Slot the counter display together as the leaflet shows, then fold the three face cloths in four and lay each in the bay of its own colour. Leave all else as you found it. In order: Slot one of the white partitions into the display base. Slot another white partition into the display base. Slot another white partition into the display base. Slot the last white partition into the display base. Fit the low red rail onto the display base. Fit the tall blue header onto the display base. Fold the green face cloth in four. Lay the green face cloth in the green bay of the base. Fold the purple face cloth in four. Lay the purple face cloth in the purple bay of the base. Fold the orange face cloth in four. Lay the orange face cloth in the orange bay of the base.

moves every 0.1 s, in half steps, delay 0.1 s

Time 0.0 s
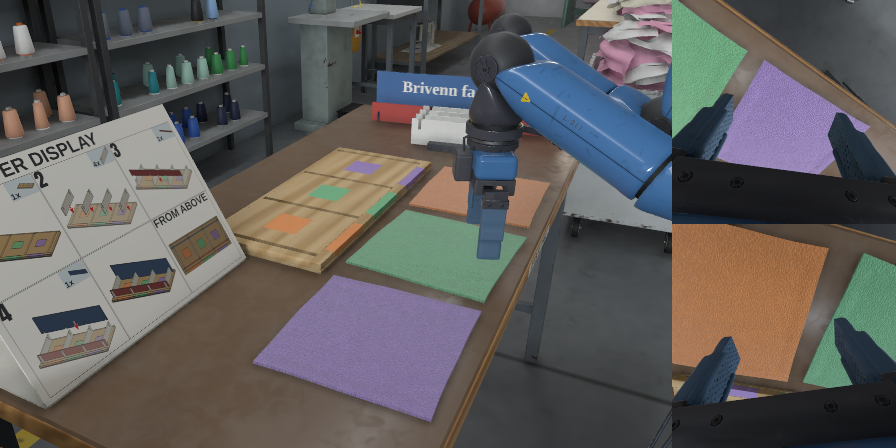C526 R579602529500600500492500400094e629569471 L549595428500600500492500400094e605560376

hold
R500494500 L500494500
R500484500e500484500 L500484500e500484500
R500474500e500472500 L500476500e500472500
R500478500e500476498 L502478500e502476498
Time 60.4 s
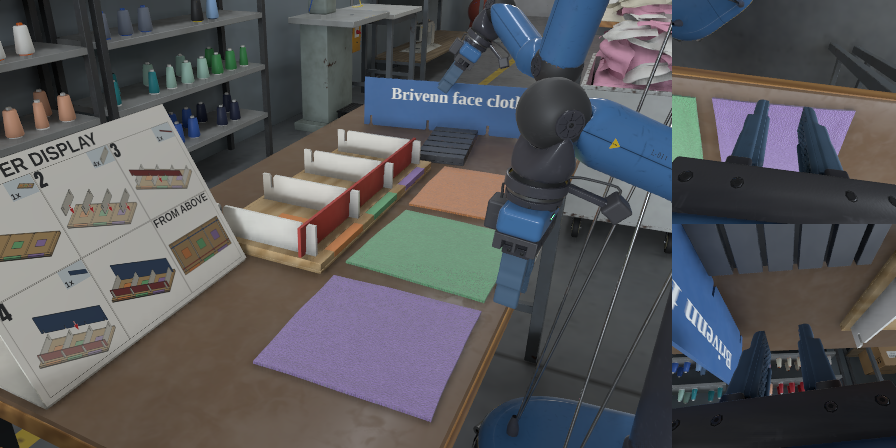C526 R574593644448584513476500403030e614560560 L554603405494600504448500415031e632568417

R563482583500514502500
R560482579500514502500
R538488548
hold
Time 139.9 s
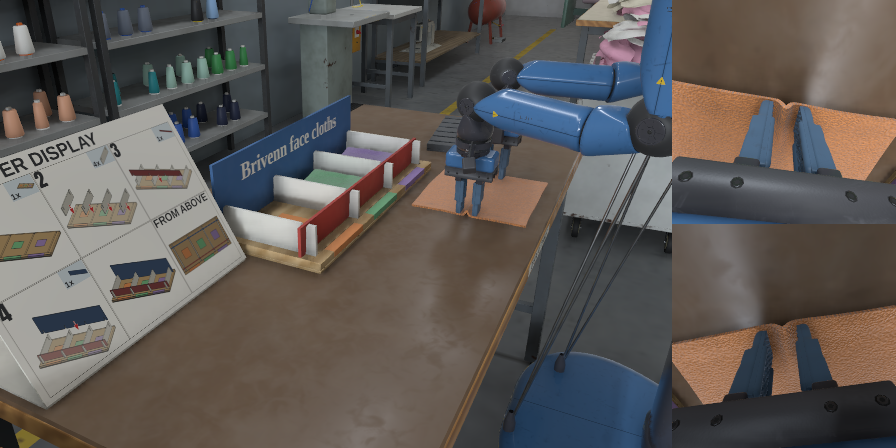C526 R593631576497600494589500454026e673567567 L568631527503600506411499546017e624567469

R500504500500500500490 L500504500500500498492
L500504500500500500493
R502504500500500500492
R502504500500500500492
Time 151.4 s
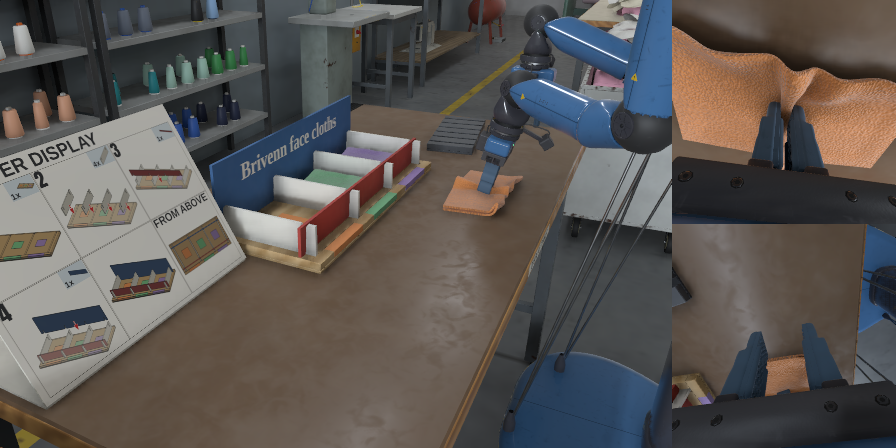C526 R614605595497600494589500454036e683566560 L582630553482598510457501410010e620568473

L498464498
L498422498
L500404498
L500402498
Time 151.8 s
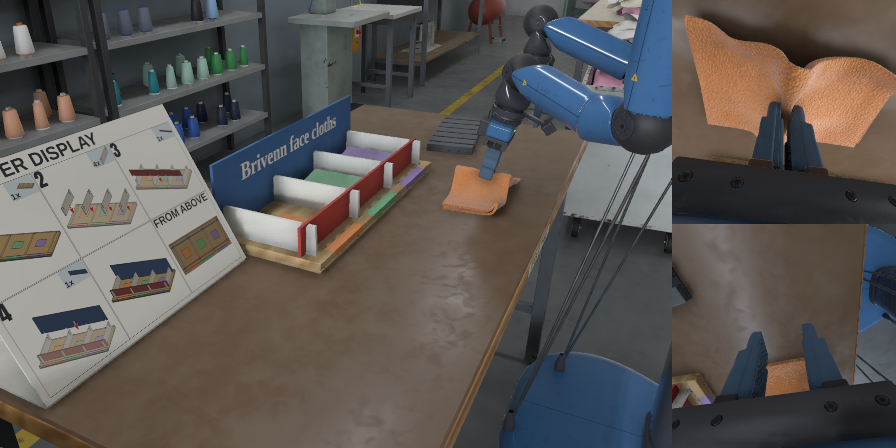C526 R614605595497600494589500454036e683566560 L582616553481598510457501410009e620568472

L500400500
L500406500
L500442500
L500480500
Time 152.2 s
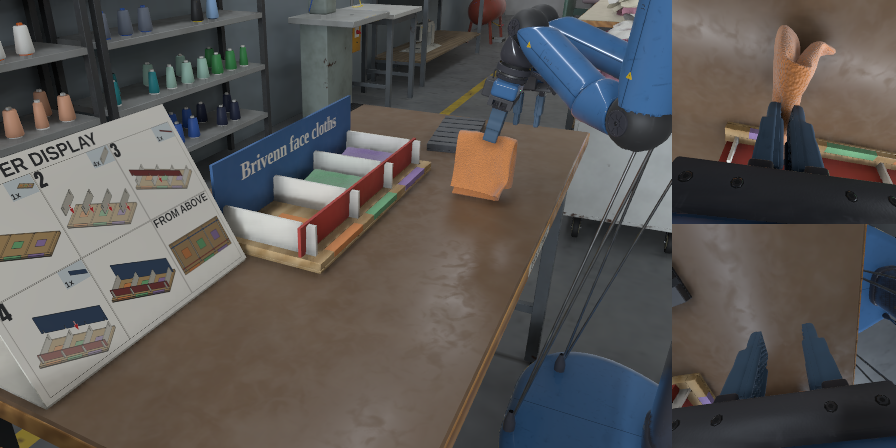C526 R614605595497600494589500454036e683566560 L582598553481598509457501410009e619567476

hold
hold
hold
hold
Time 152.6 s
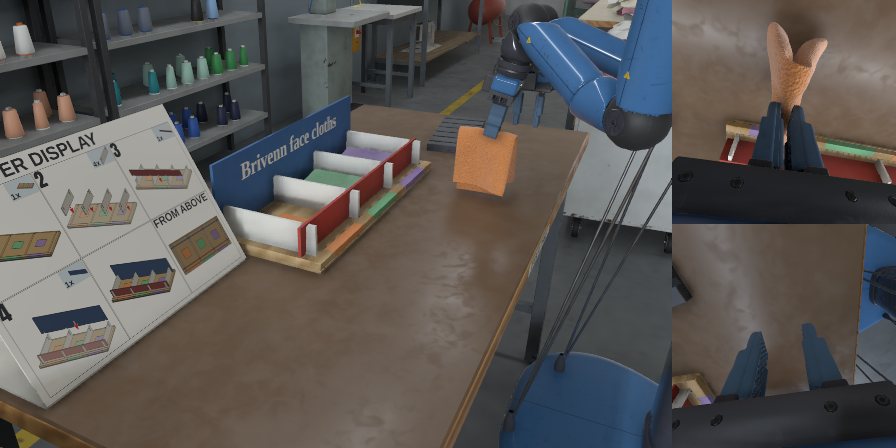C526 R614605595497600494589500454036e683566560 L582598552481598509457500410009e619567476

hold
L500498502
hold
hold
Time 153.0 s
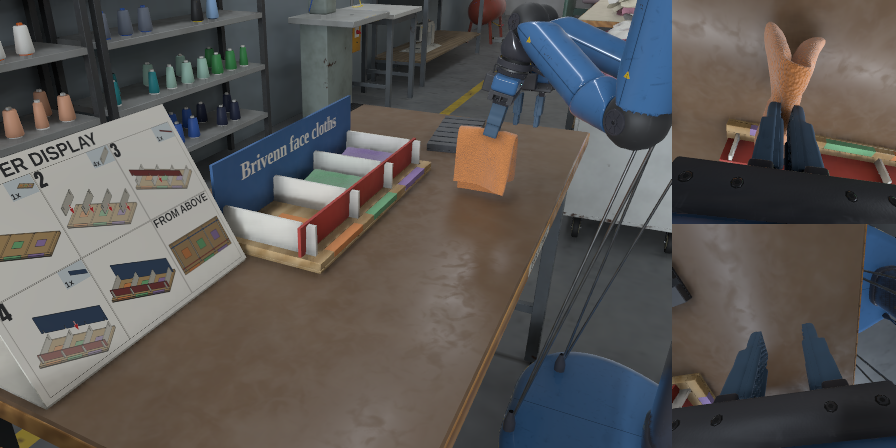C526 R614605595497600494589500454036e683566560 L582598553481598509457500410009e618567477

L500500500
hold
hold
L460486480
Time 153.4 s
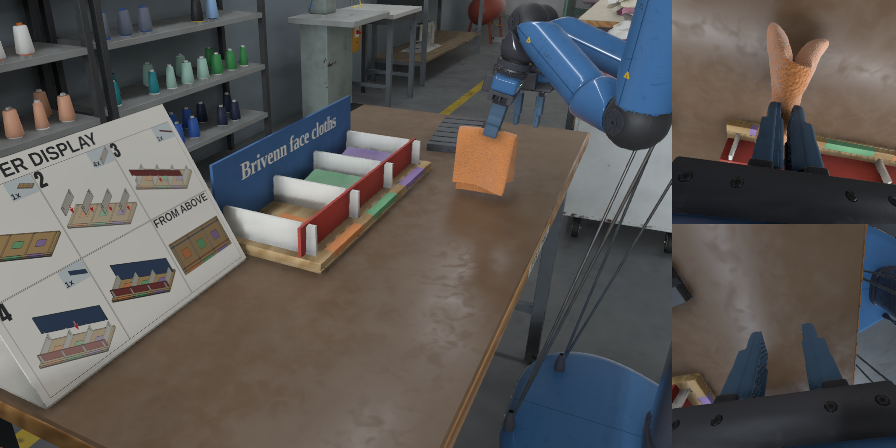C526 R614605595497600494589500454036e683566560 L582598553481598509457500410009e618567477

L423470461
L408466453
L408466453
L408466453498498502500
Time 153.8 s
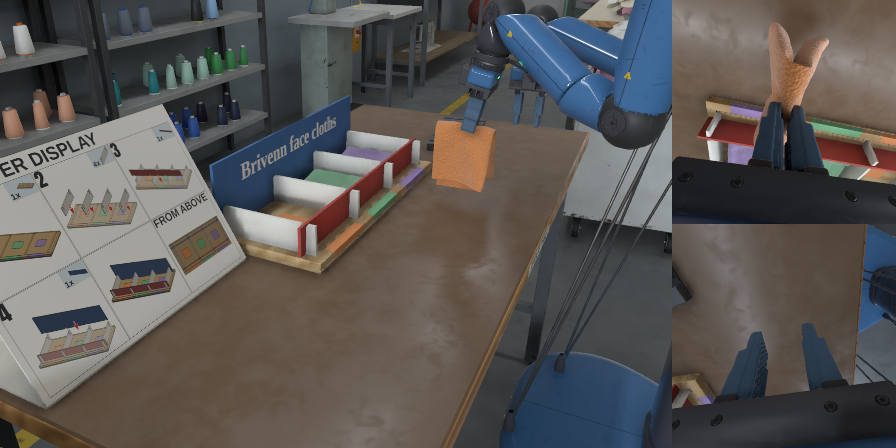C526 R614605595497600494589500454036e683566560 L563591544482598510457501410009e616567479

L410466453
L407466455501500504500
L405466457503500508500
L402468462503500508500
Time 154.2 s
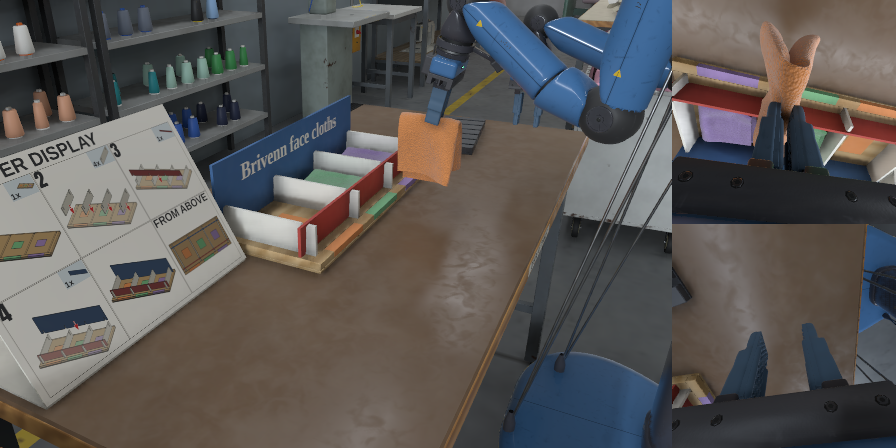C526 R614605595497600494589500454036e683566560 L543584534480597511457501410009e608566482

L401474472
L398482492498500500500
L397490512495498495500
L401498533497498495500
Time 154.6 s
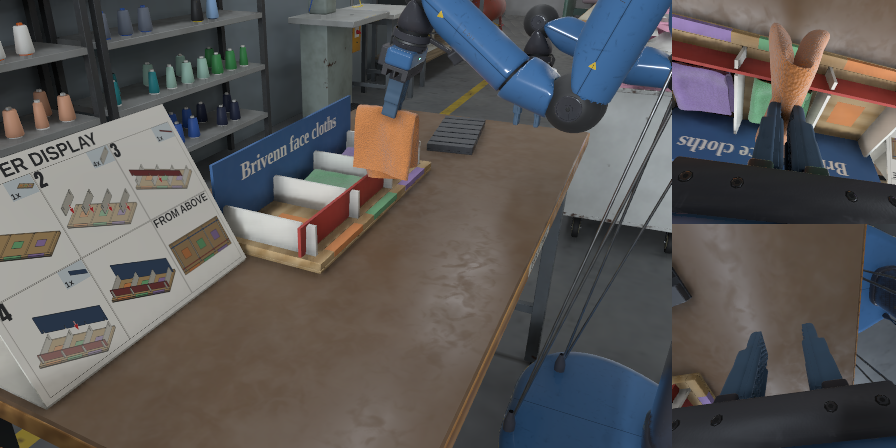C526 R614605595497600494589500454036e683566560 L521580531480598510457500410009e592561489

L407504544498500498500
L422510540
L436518527
L446528511
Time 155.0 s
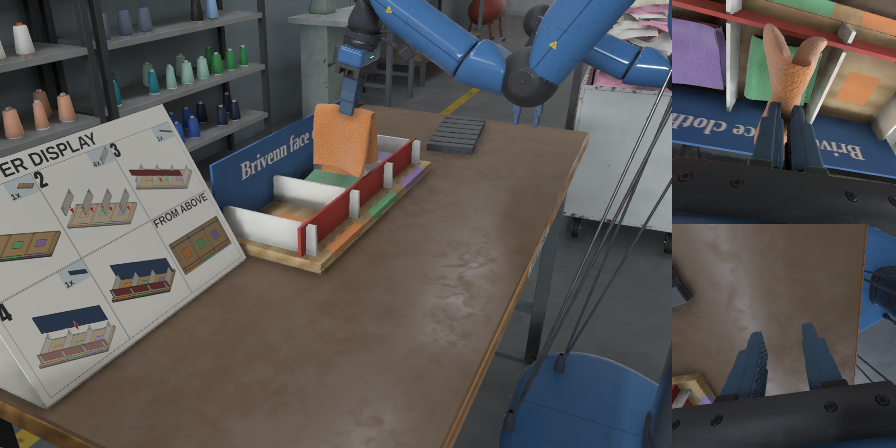C526 R614605595497600494589500454036e683566560 L503583539482598508457500410009e578553497

L450536493
L455540478
L460538470502500500500
L465534461504500499500
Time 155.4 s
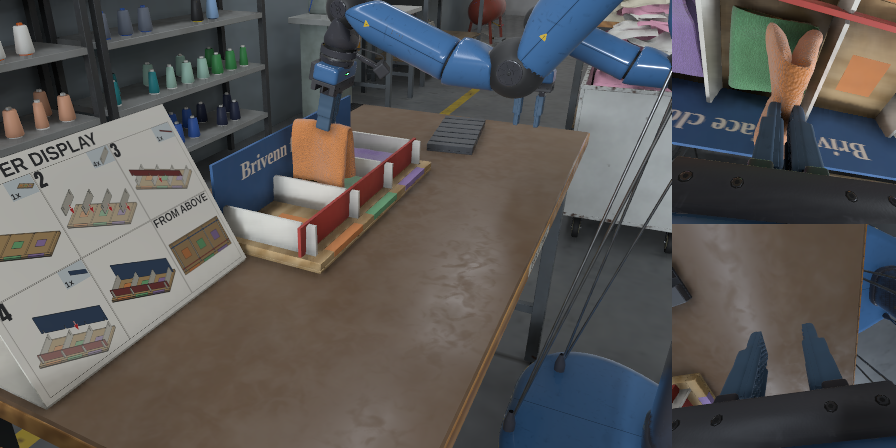C526 R614605595497600494589500454036e683566560 L492591535482598509457501410009e573551495

L470528453506500497500
L475528450508500497500
L475528450510500497500
L474528452513498496500
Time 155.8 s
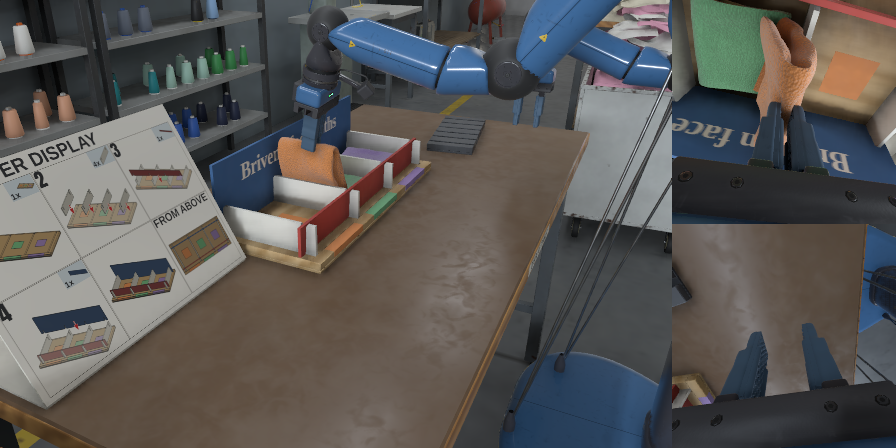C526 R614605595497600494589500454036e683566560 L486598525484598515457507410009e570550490

L476530454513498494500
L476532454513500494500
L476532454515500494500
L478534455517500492500
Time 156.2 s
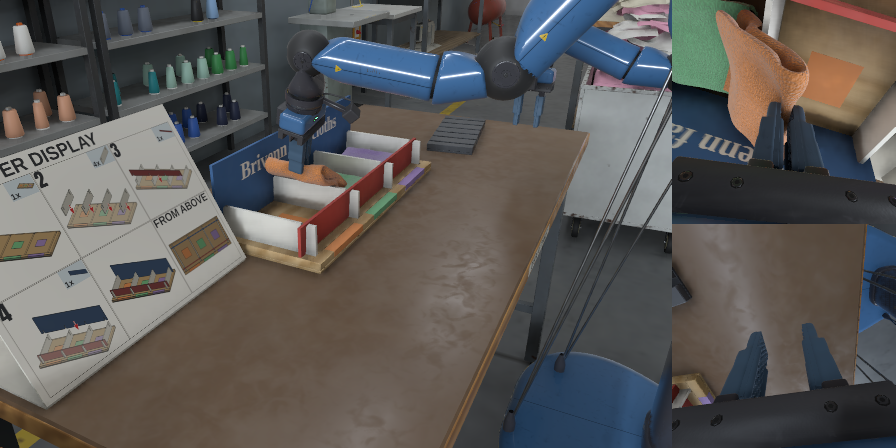C526 R614605595497600494589500454036e683566560 L481605515489596526458519411009e565548483

L480538457517500492500
L479542461517500492500
L481544465515500494500
L481548465
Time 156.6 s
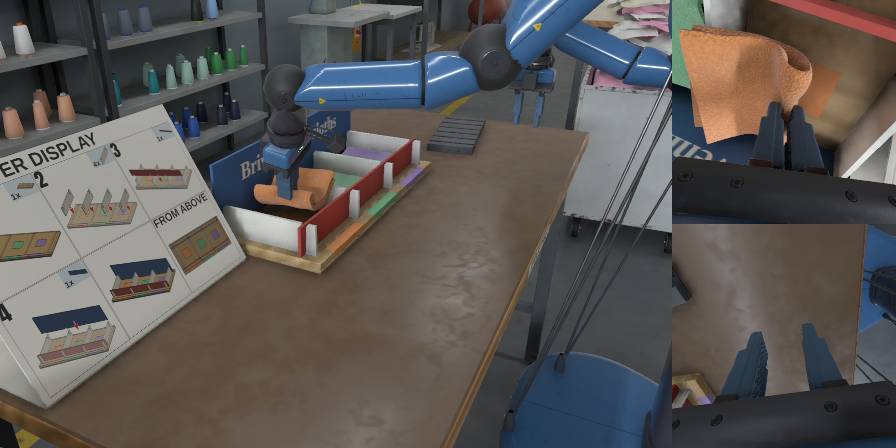C526 R614605595497600494589500454036e683566560 L476614506495592538459533415009e556541477

R500500500 L483548465494498503500
L483536463481498509500
L483522465472500512513
L491508481481500509500
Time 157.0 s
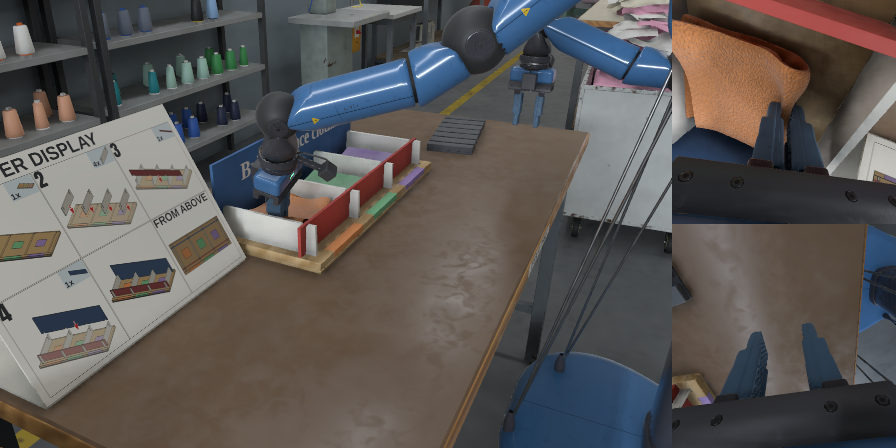C526 R614605595497600494589500454036e683566560 L472622498490596527458521412009e552537477

L497502494
L500502498498500500500
hold
L500500500
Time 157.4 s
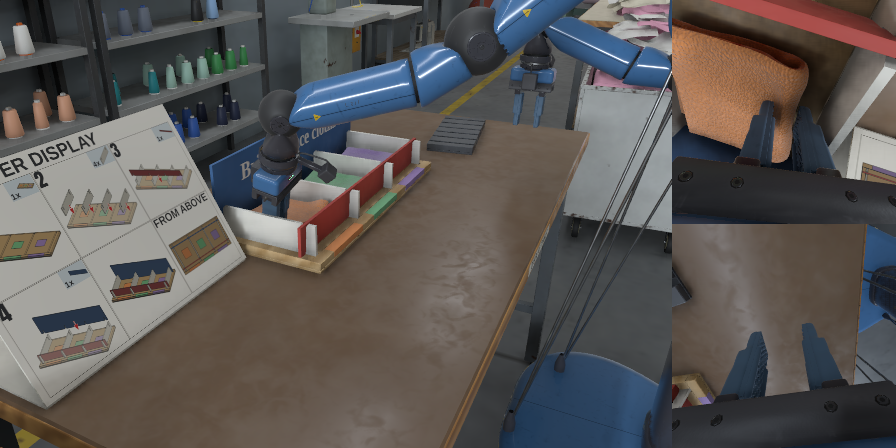C526 R614605595497600494589500454036e683566560 L471623497489596524458518411022e553537477

hold
hold
L499470496
L497440490
L504428486496500501500
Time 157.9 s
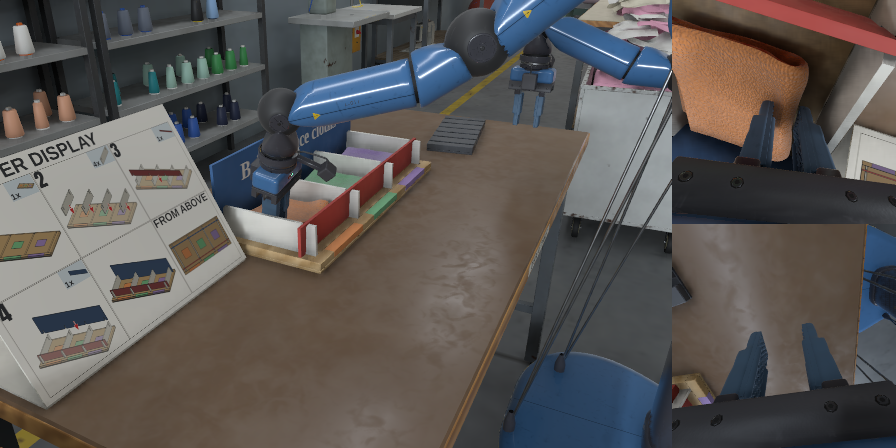C526 R614606595497600494589500454036e683566560 L471618497488596524458517411022e555540476

L518426484491500505514
L545438480487500506500
L568454475487500504500
L583474471490500503500
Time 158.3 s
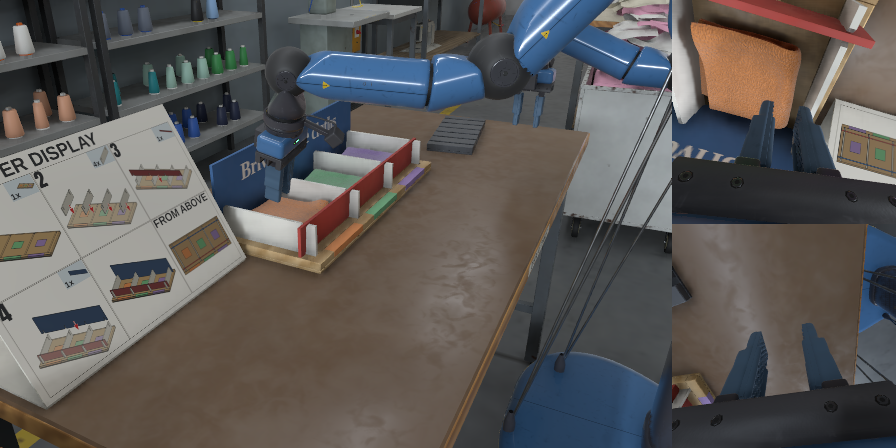C526 R614606595497600494589500454036e683566560 L478604492485597517458509410025e568551476

L589490470494500503500
L591498468494500501500
L591500468494502501500
L589500470494502501500
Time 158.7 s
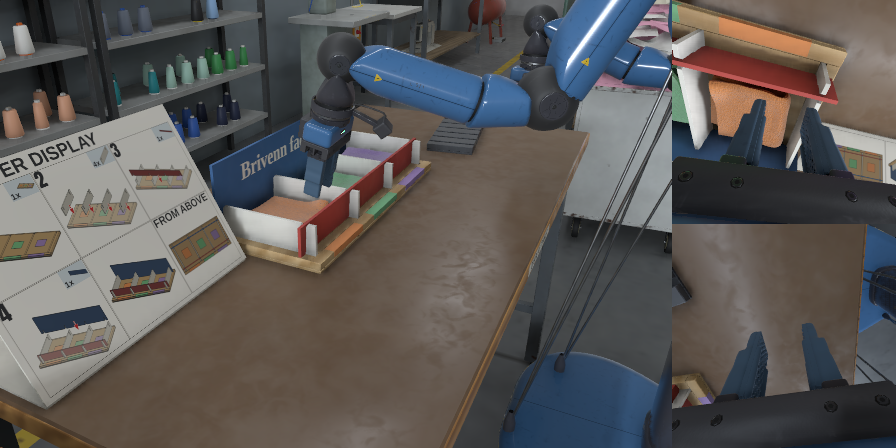C526 R614605595497600494589500454036e683566560 L497601486482598512458503409036e588561474

L584498473494500501500
L553498483
L519500493
L502502498
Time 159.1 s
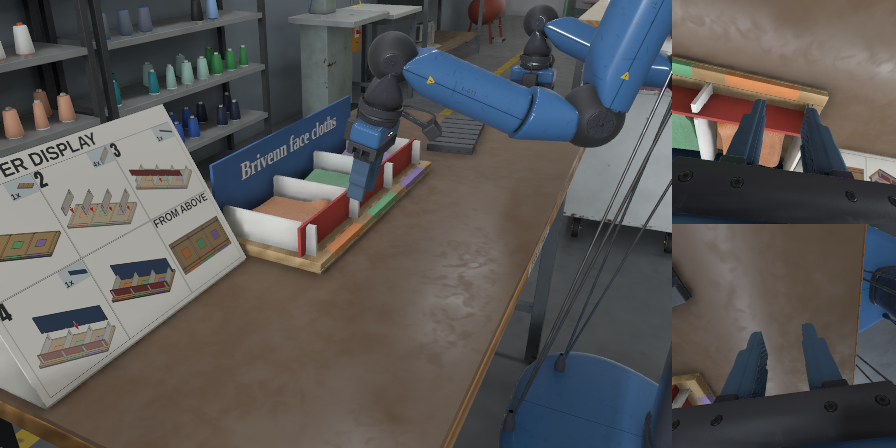C526 R614605595497600494589500454036e683566560 L511600481481598509457500410036e599565473

hold
hold
hold
hold
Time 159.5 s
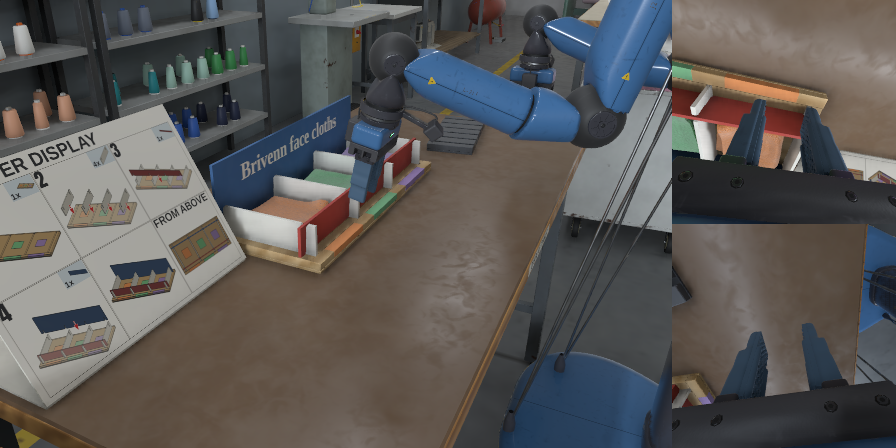C526 R613606595497600494589500454036e683566560 L511601481481598509457500410036e599565473

hold
hold
hold
hold
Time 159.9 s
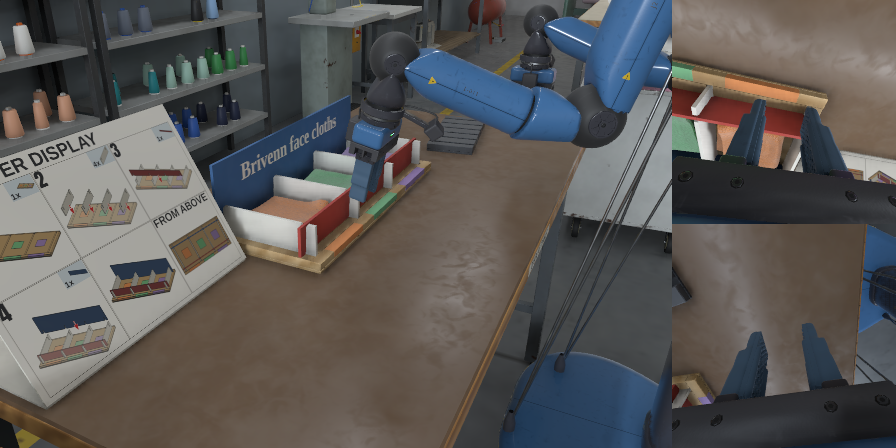C526 R614605595497600494589500454036e683566560 L511601481481598509457500410036e599565473

hold
hold
hold
hold
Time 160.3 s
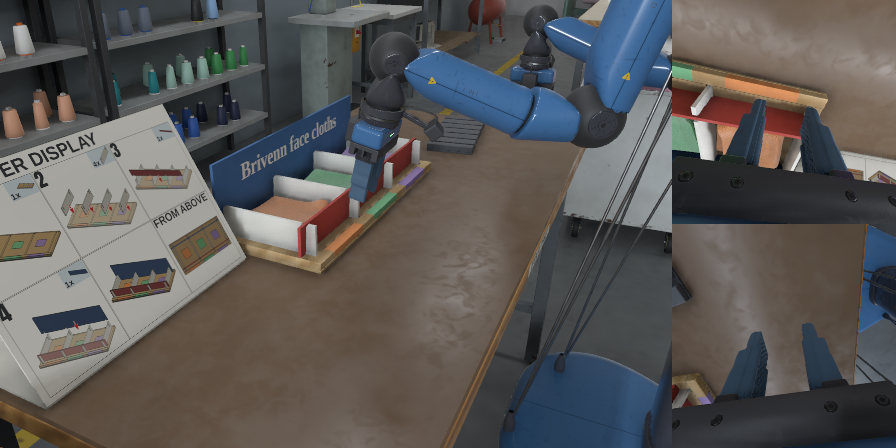C526 R614605595497600494589500454036e683566560 L511601481481598509457500410036e599565473

hold
hold
hold
hold
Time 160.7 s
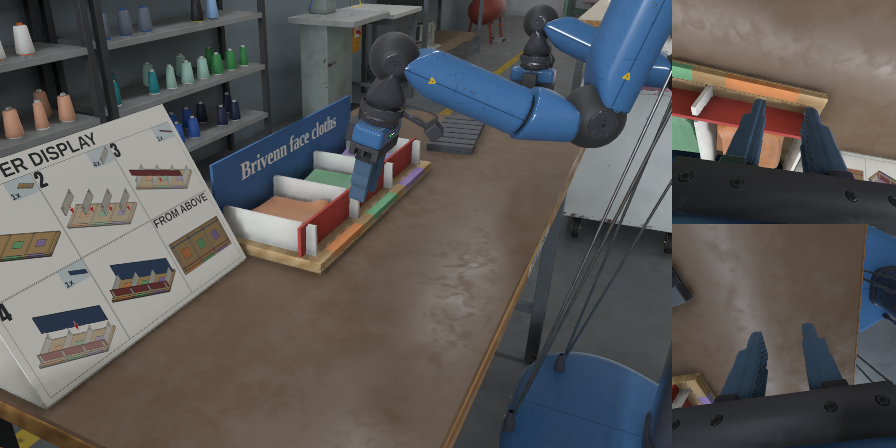C526 R614605595497600494589500454036e683566560 L511601481481598509457500410036e599565473

done
